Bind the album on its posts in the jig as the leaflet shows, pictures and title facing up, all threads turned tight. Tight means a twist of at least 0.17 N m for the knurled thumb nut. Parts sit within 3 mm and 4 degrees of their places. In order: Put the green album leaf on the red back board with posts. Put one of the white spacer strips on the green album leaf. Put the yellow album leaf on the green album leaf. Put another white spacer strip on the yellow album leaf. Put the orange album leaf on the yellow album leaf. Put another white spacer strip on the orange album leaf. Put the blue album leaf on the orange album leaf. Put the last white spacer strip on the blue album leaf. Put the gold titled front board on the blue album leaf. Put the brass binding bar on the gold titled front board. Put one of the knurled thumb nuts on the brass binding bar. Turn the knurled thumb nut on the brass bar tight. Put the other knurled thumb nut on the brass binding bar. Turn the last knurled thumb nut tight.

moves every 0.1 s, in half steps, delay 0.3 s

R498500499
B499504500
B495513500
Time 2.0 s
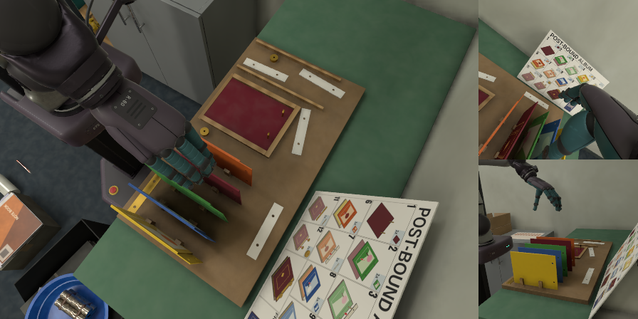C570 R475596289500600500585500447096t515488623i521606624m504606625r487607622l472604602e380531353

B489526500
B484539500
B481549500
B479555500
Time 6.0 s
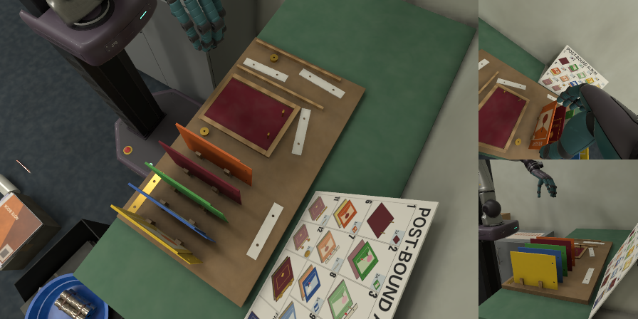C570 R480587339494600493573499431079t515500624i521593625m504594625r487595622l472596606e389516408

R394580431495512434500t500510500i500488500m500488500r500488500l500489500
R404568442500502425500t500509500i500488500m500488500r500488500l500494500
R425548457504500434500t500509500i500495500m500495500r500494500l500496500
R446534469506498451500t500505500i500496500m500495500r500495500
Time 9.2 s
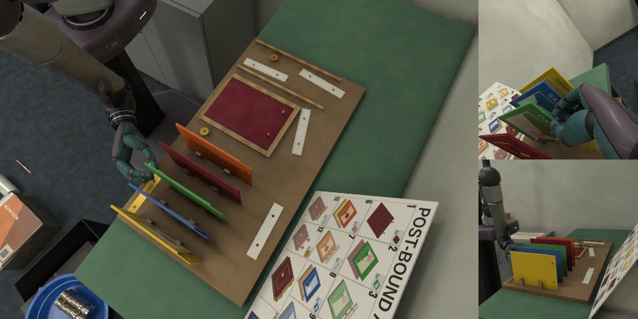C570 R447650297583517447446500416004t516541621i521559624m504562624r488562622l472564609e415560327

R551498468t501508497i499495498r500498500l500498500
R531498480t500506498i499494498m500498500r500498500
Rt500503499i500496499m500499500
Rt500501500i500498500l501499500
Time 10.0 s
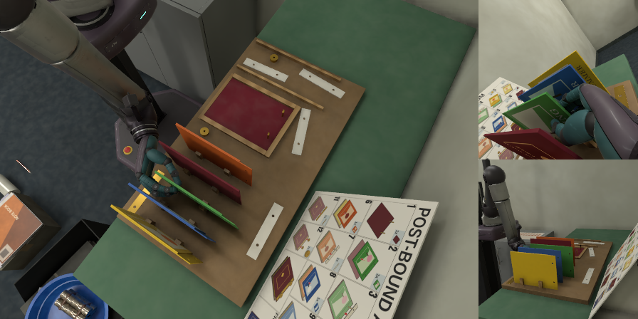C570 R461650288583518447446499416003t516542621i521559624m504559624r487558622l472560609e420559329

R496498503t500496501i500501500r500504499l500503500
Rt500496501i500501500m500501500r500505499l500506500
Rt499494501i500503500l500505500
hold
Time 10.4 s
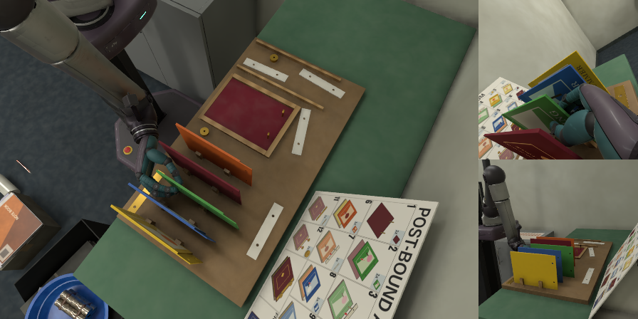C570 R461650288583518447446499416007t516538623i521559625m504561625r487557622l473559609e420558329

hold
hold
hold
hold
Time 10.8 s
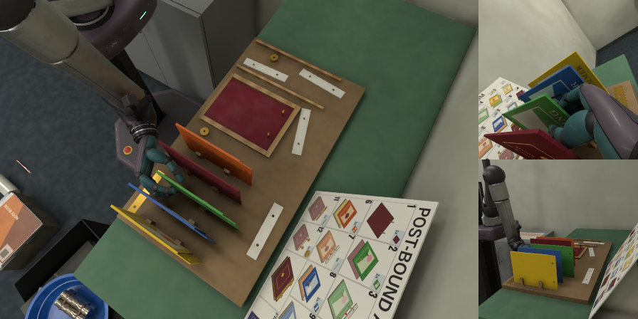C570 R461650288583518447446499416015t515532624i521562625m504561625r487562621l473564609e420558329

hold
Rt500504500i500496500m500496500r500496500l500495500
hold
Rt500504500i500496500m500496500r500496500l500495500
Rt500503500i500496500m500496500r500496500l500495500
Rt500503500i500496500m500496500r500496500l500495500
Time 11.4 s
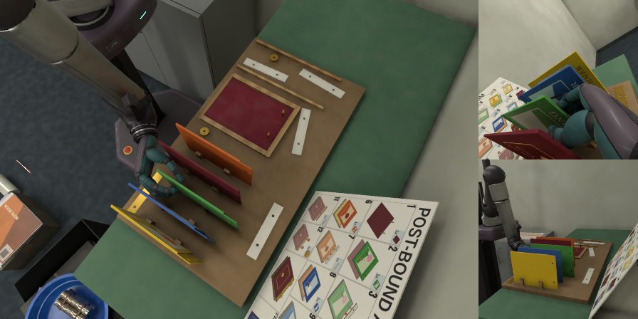C570 R461650288583518447446499416014t515532624i521561625m504561625r487561621l472563609e420558329

Rt500503500i500495500m500496500r500495500l500495500
R499498502t500504500i500495500m500501500r500495500
Rt500502500i500499500m500499500r500499500l500497500
Rt501507497i500498498m500498499r500498499l501499500
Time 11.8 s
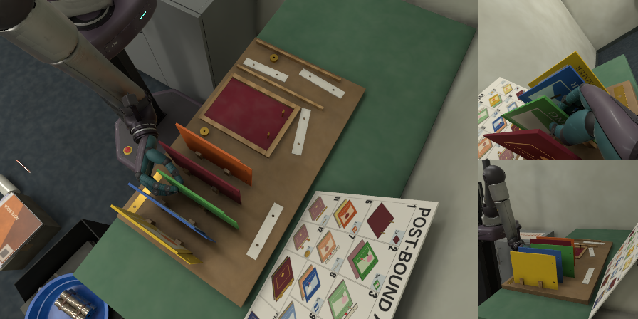C570 R460650288583518447446499416004t515537624i521556625m504556625r487556621l472556609e420558329

Rt502512495i500496497m500497498r501497499
R499498502t502513495i500494497m500497498r501497499l501498499
Rl500498499
Rt501511496i499494498
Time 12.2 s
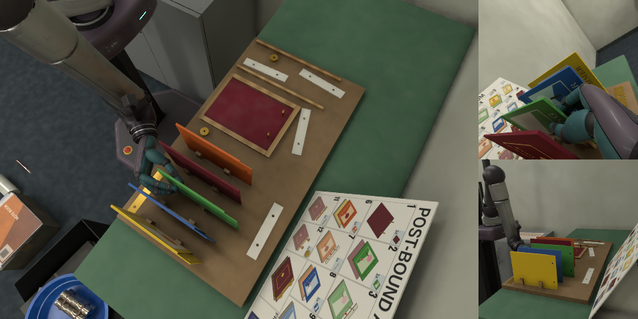C570 R460650288583518447446499416002t515537625i521554626m504555625r487554622l472554610e420558329

hold
R498484504l501499500
R498462504
R500442504
R501432503
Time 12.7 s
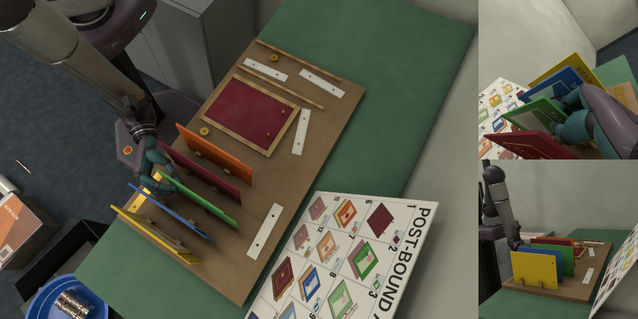C570 R460650288583518447446499416001t515538624i521554625m504555625r488554622l472553609e420558329

R502424505
R504410509
R508394515
R510376519
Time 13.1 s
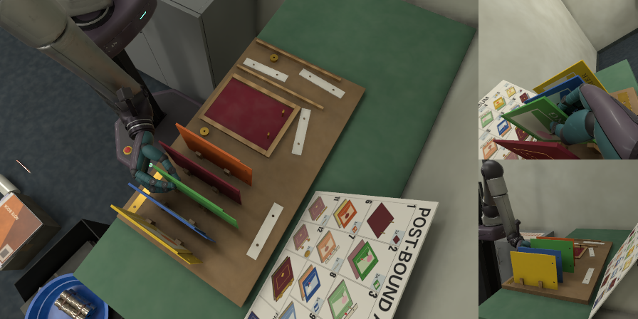C570 R460643288583518447446499416001t515538624i521554625m504554625r488554622l472554610e418551334

R512370525
R515370531
R521386541501500498500
R530414555
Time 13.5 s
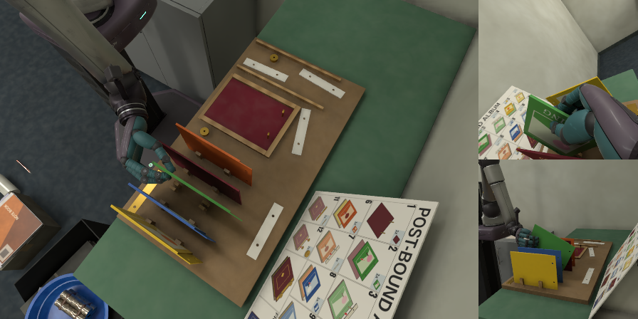C570 R462627290583518447446499416001t515539623i521555625m504554624r488552621l473552609e414536347

R538452568511502492500
R544492583528504486500
R550524593547506475500i500493497m501498500
R555550600560506469500i500496499r500496498
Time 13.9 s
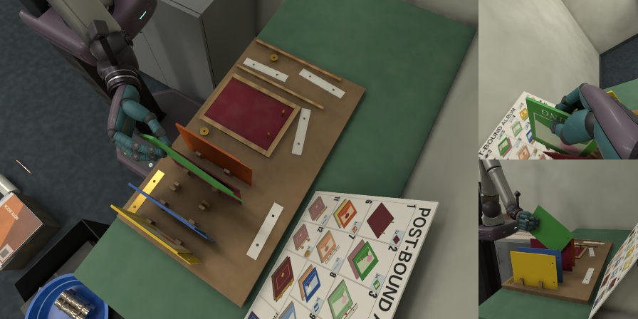C570 R465608296583518447446500416001t515539623i521555625m504554624r488553621l473552609e408522369

R559570609570506463500t506516496i500499500m500500501r500493497
R566584617578504460500t509520495m500498499r500492497l495489498
R573596630588502459500r497490496l491486498
R580606638597500455500t524529498r494487496l487484499
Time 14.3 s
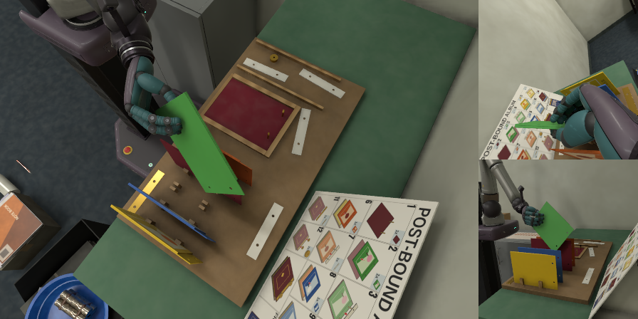C570 R472608308583519447444521420006t507530624i521549623m504553625r488562624l478565611e408519379

R571594620595506454500l486492500
R559582602587508456500t505507498r500498499l495498500
R548582592581508460500t503497503i500500502m500497501r500495500l498495500
R534564564559506470500t503498502
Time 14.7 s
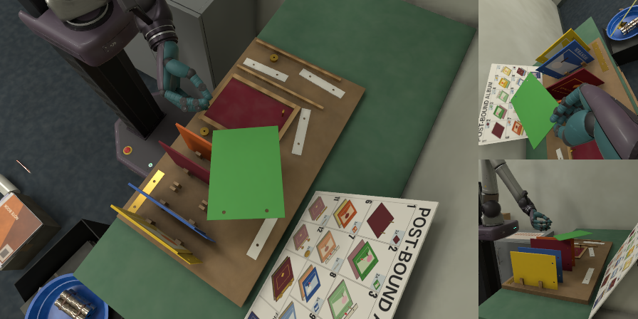C570 R482621327585521452450558436000t511542622i521549624m504553624r488560622l478558609e411520379

R518538535t503500502r500496500
Rt502504499i500496499m500498499r500496500
Rt502508497i500496498m500497498
Rt502503499i500498499m500498499
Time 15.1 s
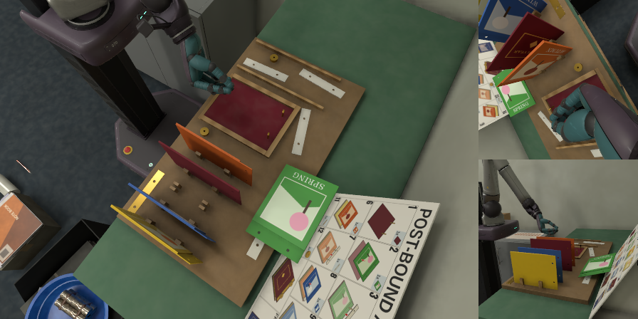C570 R491634343588521457464589471000t513541624i521552626m504552626r488555622l473554609e415522372

R497498501500500500500t502504499
Ri500497499
Rt502502499i500501500m500498498
Rt501489502i500516503m501492490r501496497l501499499
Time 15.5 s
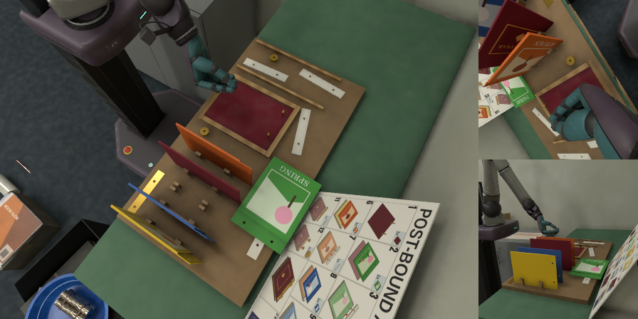C570 R492636344588521458467591477000t514542624i521551626m504551625r488551622l473553609e415523370

Rt500474503i498535503m502487473r503485481l506490492
Rt498461501i497544499m501492459r503484460l509482474
Rt501461498i496536495m501500465r501495453l505487460
Rt501471496i495521495r500504471l500498466
Rt501484497m500502494r499504489l499503481
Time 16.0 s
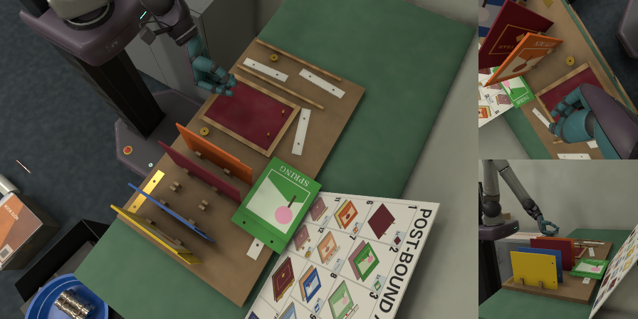C570 R492635344588521458467591477009t515531626i521568629m505542612r489544615l475549606e415523370

R498500499t500493498m500502497r500500498
Rt500499500i500499500m500502497r500501496l500501495
R506502497494490503500t500515501i500489502r500502497
R520506493481474510500t500516501i500488501
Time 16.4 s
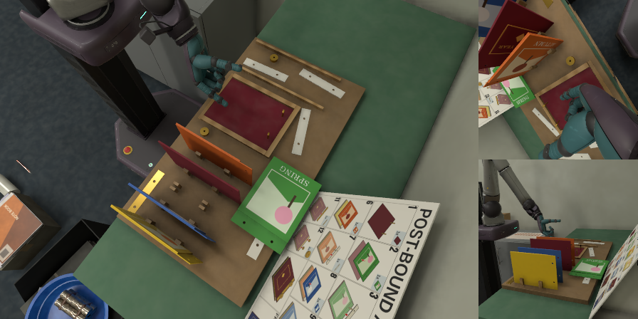C570 R492635344588521458467591477068t515490624i515605624m506542578r490539570l479538564e415523370

R538512484466452520500i500485501
R553516478454432527500t500510500i500488500
R564518473444418533500t500514500i500488500
R570518472440412536500t500514500i500488500
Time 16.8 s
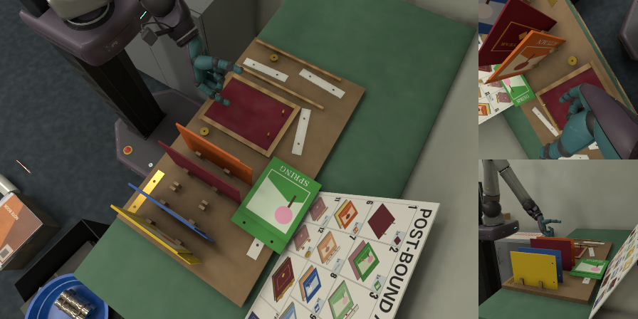C570 R493636344590522462466590472054t515501625i515596625m506544575r490540566l479539560e416524369

R573518474437410537500t500511500i500488500
R575518475437410537500t500509500i500488500
R575518475437410537500t500507500i500495500
R577516475437410537500t500502500i500495500
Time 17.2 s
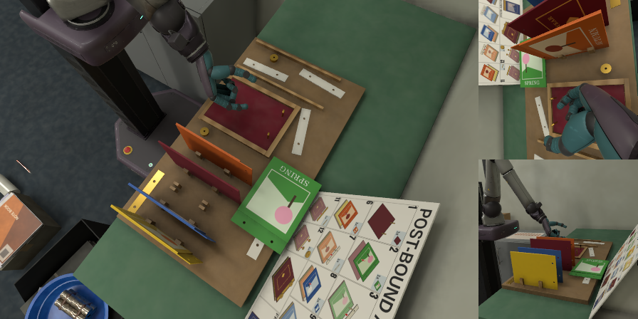C570 R504639341595531494472571435031t515516625i515580625m506544575r490540566l479539559e421528363

R579516476435410536500i500498500
R579516479434410537500t500504499i500493499m500500499r500500499
R579518479434410537500t501501500i500498500m500500499r499500500
R578520481436410538500t500506499i500495499r500500499
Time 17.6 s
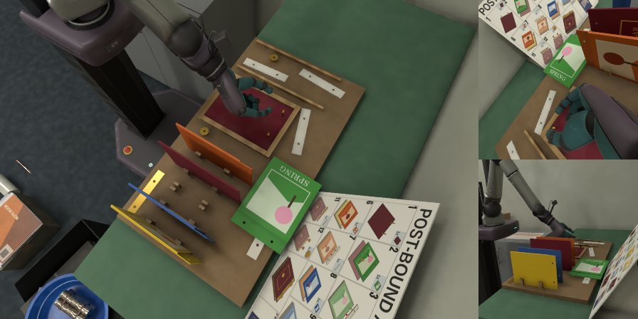C570 R516643338581554525502539408017t515524625i515570626m506543574r490540566l479539559e427532359

R577526484437410537500t500500501i499502500m500500501r500500501
R576530486437410537500t500499500
R564540491438412535500t500498500
R550550495438414535500i500501500
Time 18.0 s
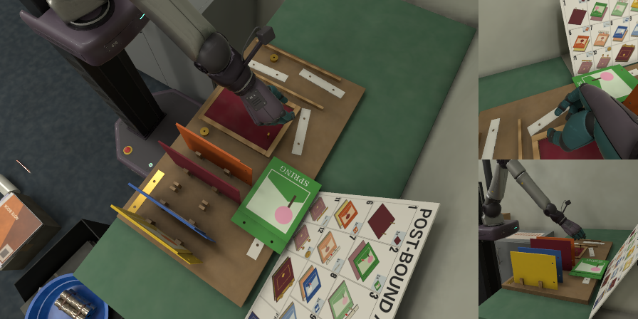C570 R529647335550580535545510411013t515527624i516565625m506543574r490540566l479539559e435537358

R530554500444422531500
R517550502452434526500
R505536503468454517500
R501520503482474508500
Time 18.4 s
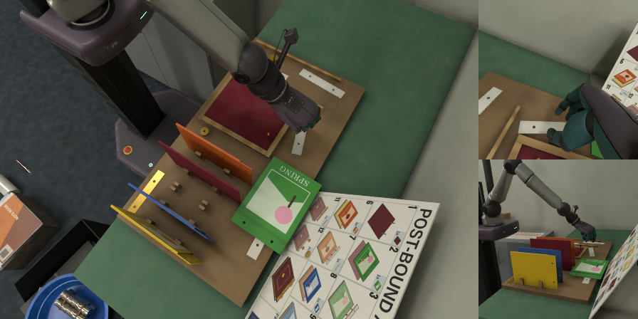C570 R539655333516597520583498444014t515526624i515567625m506543575r490540567l479539559e443546353

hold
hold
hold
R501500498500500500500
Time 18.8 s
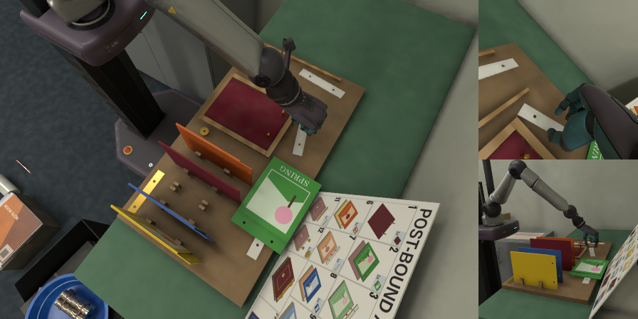C570 R540662333501600501596500472014t515526624i515567625m506543575r490540567l479539559e448551352

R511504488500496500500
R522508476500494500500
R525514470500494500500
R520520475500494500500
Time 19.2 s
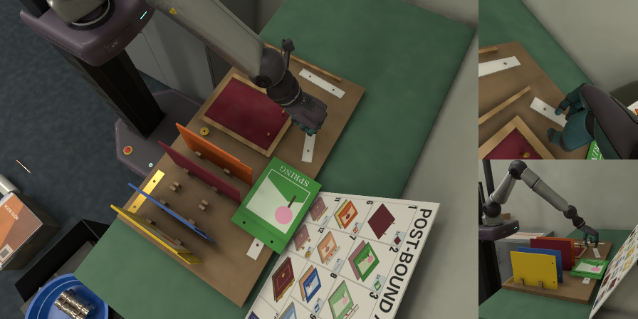C570 R540662332500600500596500473014t515526624i515567625m506543575r490540567l479539559e448551352

R512524486
R505524496
R500516500
hold
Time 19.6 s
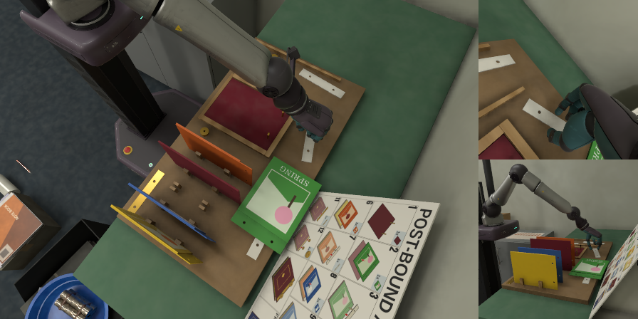C570 R544664329500600500597500477014t515526624i515567625m506543575r490540567l479539559e449557347

hold
hold
Rt500505500i500496500
hold
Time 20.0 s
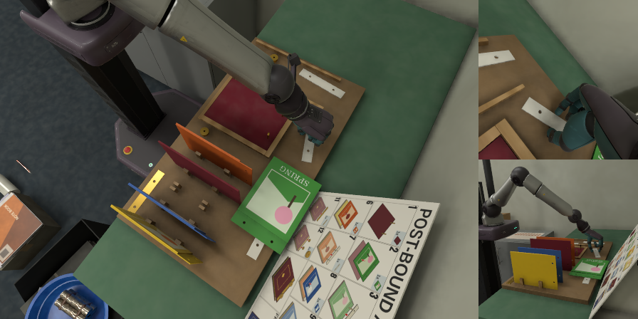C570 R545668328500600500597500478014t515526624i515567625m506543575r490540567l479539559e450560345

hold
Rt500504500i500495500
Ri500495500
Rt500504500i501494500
Rt500504500i500498499
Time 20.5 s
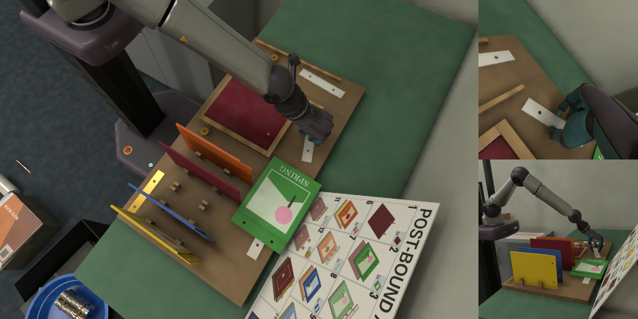C570 R545667328500600500597500478009t515531624i515566625m506543575r490540567l479539559e450560345

Rt500504500i500499499
Rt500504500
Rt500505500
Rt500505500
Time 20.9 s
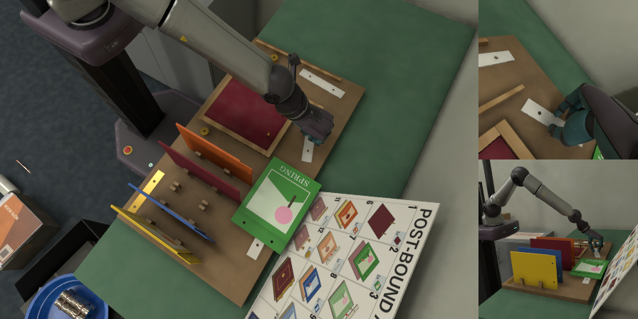C570 R545667328500600500597500478004t515535624i515563626m506543575r490540567l479539559e450560345

Rt500506500
Rt500503499i500498500r500500499
Rt501508497i501493498m500500498r500500498l500500499
Rt500509497i501492498m500500497r500500497l500500497
Ri501492498m500500497r500500497
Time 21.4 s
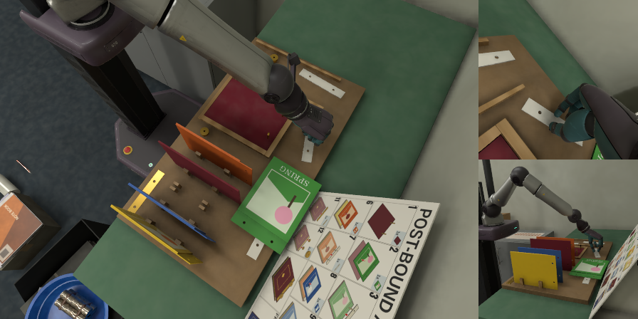C570 R545667328500600500597500478000t515538625i515563625m506544575r490540567l479539559e450560345

Rm500500497r500500497l501501497
Rm500500497r500500497
Rm500500497r500500497l501501498
Rm500500497r500500497l500500498
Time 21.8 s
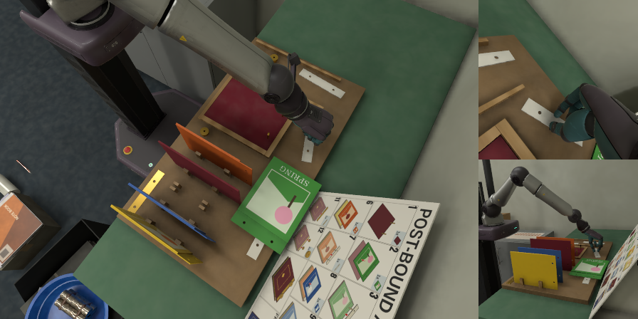C570 R545667328500600500597500478000t515538625i515562625m506544572r490540563l479539557e450560345

hold
R498498499m500500497r500501498l500501498
R498488499
R501474503500502500500
R506458506t501509497m500501498r499501499
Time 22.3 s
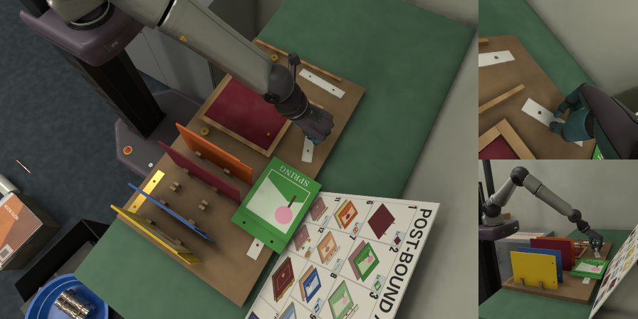C570 R545667328500600500597500478000t515538625i515562625m506544568r490540559l479540554e450560345

R521458520500508500500
R544470537500518500500
R565486556500526500500
R581494569500532500500
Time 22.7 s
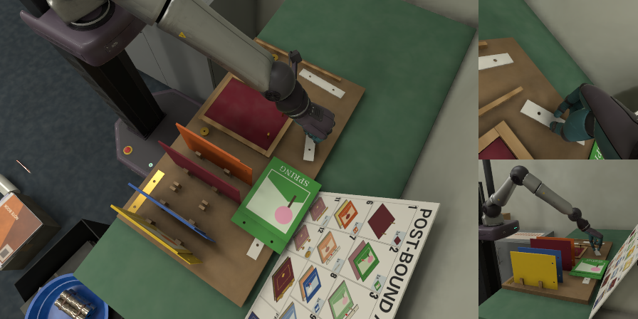C570 R545664328500600500597500477000t515539625i515562626m506544565r490541558l479541552e449558346

R589494575498534499500e589518621
R591494576498536499500
R579502568498532499500
R561516551498524499500
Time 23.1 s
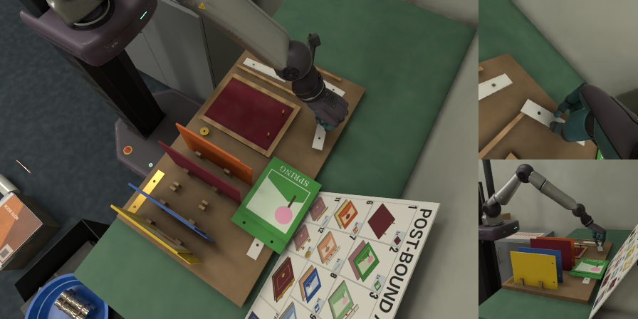C570 R554661335499600501594501465000t515539625i515562626m506545564r490541558l479541552e459556359

R538526532498514499500
R517534516
R504530505
R499518502
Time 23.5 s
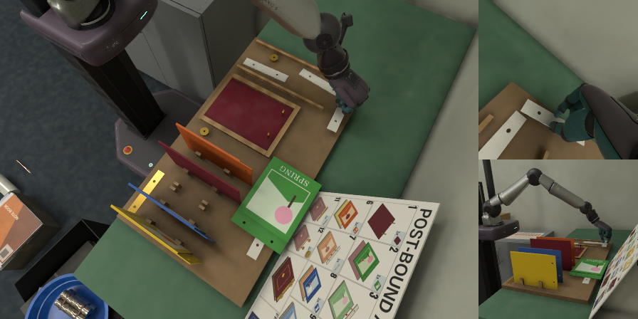C570 R568662347499600500586501449000t515539625i515562626m506545564r490541558l479541552e471561376

hold
hold
hold
Rr500501500
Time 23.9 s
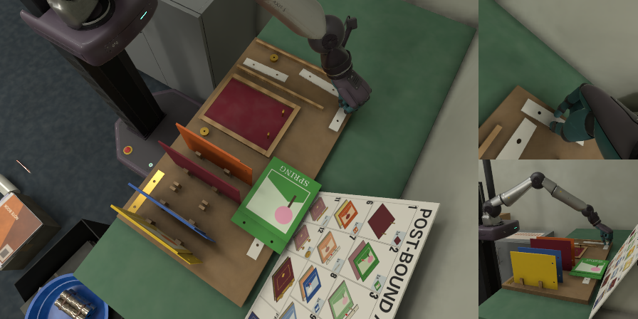C570 R571667348499600500585500447000t515539625i515562626m506545564r490541558l479541552e474566379

Rt501504498i501495498m500500502r500500501l500500501
Rt500494499i500501499m500499507r500500502
Rt500488500i500505500m500497507r500500505l500499504
Rt500488500m500499506r500499504
Rm500499503r500500502
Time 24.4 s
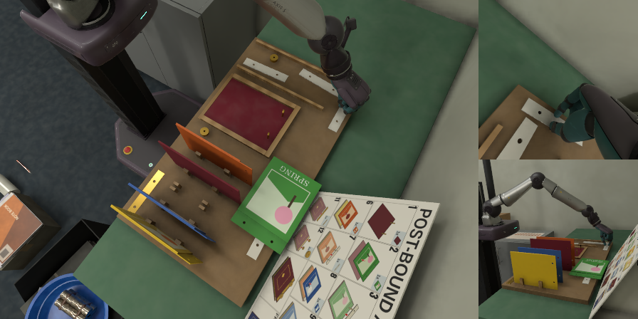C570 R571667349500600500585500447000t515538625i515562625m506545565r490542558l478541553e474566379

Rt500497500m500500502r500500502l500500502
Rm500501502r500500502
Rr500500502l500500502
R498496499r500500502
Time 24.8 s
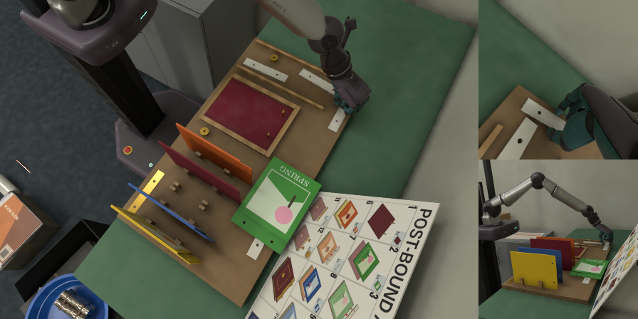C570 R571667349500600500585500447013t515526624i515567625m507543573r490541562l478540556e474566379

R496492498
R494468494502500501500r500499501l501499501
R489446487503500504500
R477440472503498506500
R464452453505498507500
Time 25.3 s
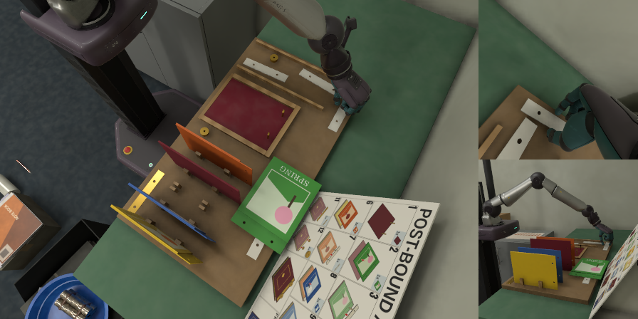C570 R571667349500600500585500447015t515526624i515567625m507544574r490541565l478540559e474566379

R442470426508496511500
R426482401510496515500
R413490383511496517500
R405496376511494517500
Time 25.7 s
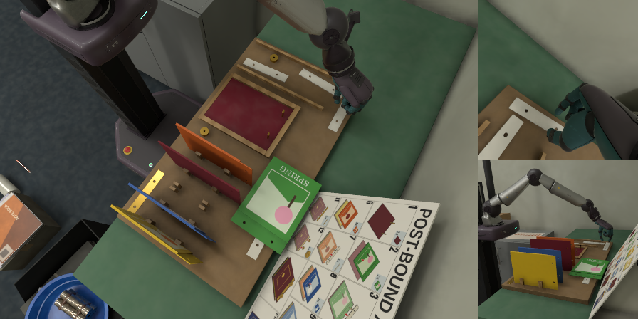C570 R567658344496600502585504447015t515526624i515567625m507544574r490540566l479539559e470561375

R403498373511494517500
R403498373511494517500
R403498373510494519500
R403500373510494519500
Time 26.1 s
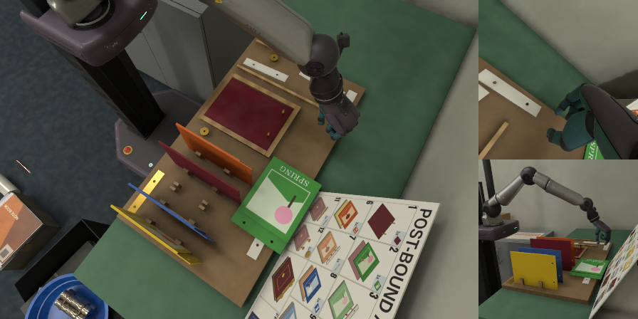C570 R553657325487599507585515450015t515526624i515567625m507544574r490540566l479539559e462559361

R403500373509496516500
R401500372509496514500
R400500373e450540432
R400500373
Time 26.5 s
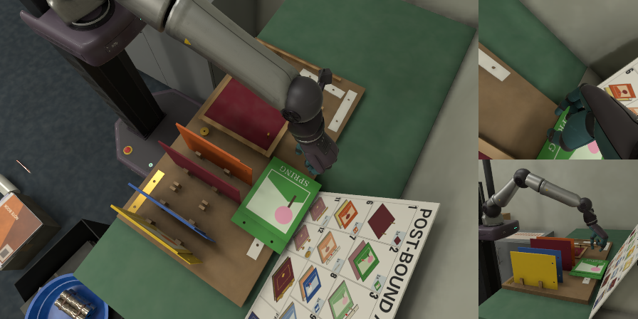C570 R537657305476596512585527454015t515526624i515567625m507544574r490540566l479539559e453562347

R400498373
R401500376
R408502384
R415508395
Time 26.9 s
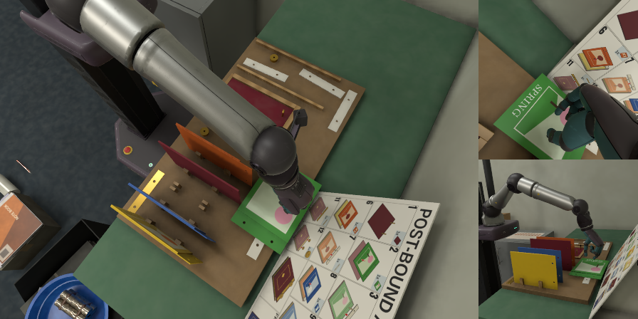C570 R521657284471595515584532456015t515526624i515567625m507544574r490540566l479539559e445568336

R433520418
R452532442
R471528469
hold
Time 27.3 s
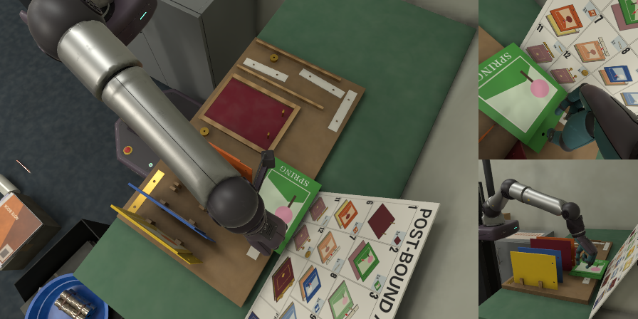C570 R506658265472595515584532456015t515526624i515567625m507544574r490540566l479539559e437574328

hold
hold
hold
hold
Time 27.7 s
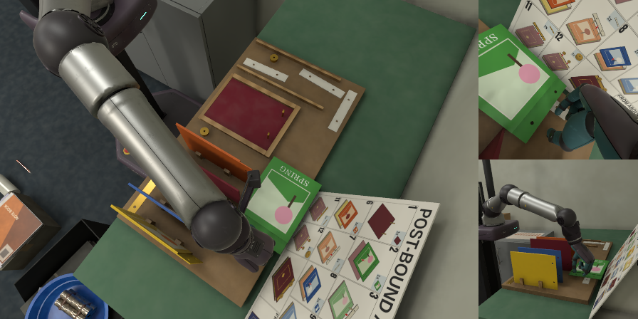C570 R501662259472595515584532456015t515526624i515567625m507544574r490540566l479539559e435581325

hold
hold
R501498503
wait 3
R498502504t500505500i500495500
R498506504502500501500
R498510504t500505500i500495500
R498510504t500505500i500495500
R498510504t500505500i501495500
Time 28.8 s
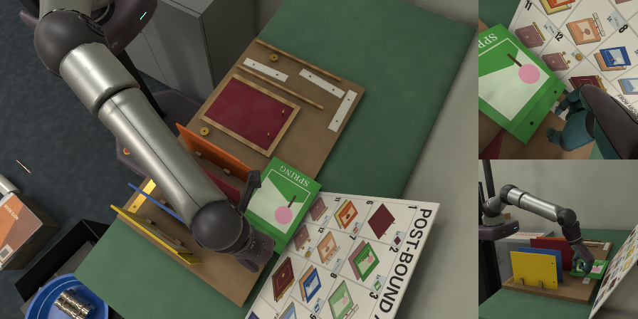C570 R502662259472595515584532456013t515527624i515566626m507544574r490540566l479539559e435581325

R498510504t500505500i501494500
R498512504t500505500i501494500
R498510504t500505500i500494500
R498510504t500505500i501495500
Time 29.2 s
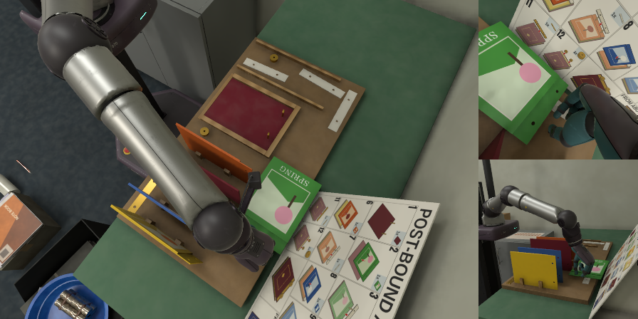C570 R501664259471594515584533457003t515534625i516559626m507544575r490540566l479539559e436582325

R500508504t500505500
R506506514t500504498i501494498m500500499
R514502525t500508497i501490497m500500497r500500497l500500498
R519498533t500505498i500494498
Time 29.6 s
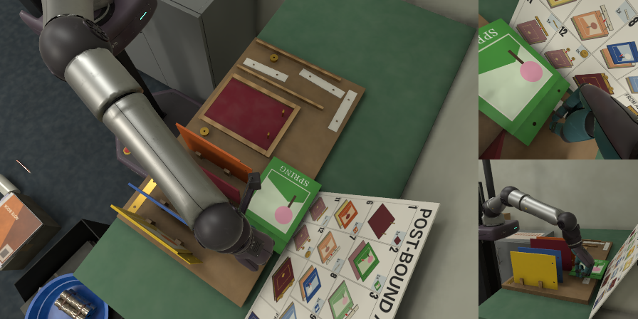C570 R501666260471594515584533457000t515539625i516553626m507544575r490540566l479539559e436583325

R521498536m500500497r500500497l501500497
R523498537m500500497r500501498l501501498
R523498537t501504498m500500497r500501498l500501498
R522498539r500501498
